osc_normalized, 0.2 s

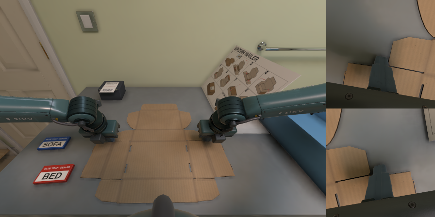R 443 -178 15, 34 -1 -94, 1 -100 1, 0. L 439 209 15, 33 1 -95, 0 -100 -1, 0. Base. Head 0 38. Camera 116 0 418, 79 0 -61, 0 -100 0

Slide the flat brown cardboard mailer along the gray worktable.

[-0.001, 0.003, 0.062, 0.008, 0.013, -0.008, 0.27, 0.002, 0.003, 0.043, 0.000, 0.000, 0.000, 0.64, 0.000, 0.000, 0.000, 0.000, 0.000]
